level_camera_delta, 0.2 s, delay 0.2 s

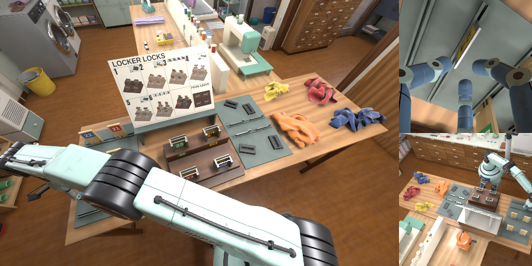R -456 611 157, 2 100 -1, -31 1 95, 25, tips 0 -26 146, 15 9 147, -15 8 146. Base. Camera 715, 0 83 56, 100 0 0

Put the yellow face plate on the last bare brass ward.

R485503497500500501501t500500500i501500499m500500500
